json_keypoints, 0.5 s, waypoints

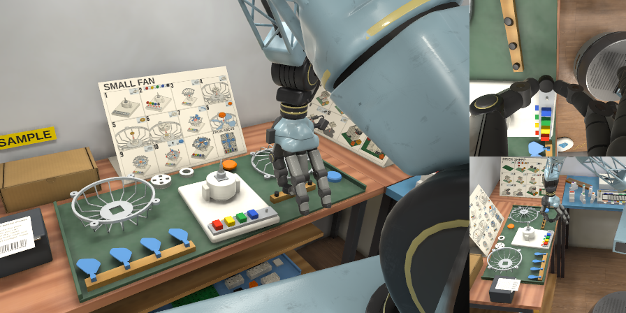R 621 -135 100, -3 -1 -100, -99 -13 3, 19, tips 0 -25 176, 30 105 171, 0 18 178, -30 105 171. Camera -49 235 566, 84 -29 -46, -32 -95 1
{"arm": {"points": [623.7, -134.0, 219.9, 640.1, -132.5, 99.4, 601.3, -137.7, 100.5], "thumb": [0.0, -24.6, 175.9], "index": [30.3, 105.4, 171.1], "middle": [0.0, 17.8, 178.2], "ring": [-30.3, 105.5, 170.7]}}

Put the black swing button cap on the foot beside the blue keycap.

{"arm": {"points": [613.2, -77.0, 200.0, 621.9, -75.6, 79.7, 597.8, -79.1, 80.4], "thumb": [0.0, -20.6, 174.7], "index": [30.3, 105.0, 171.3], "middle": [0.0, 12.5, 176.5], "ring": [-30.3, 105.2, 170.9]}}
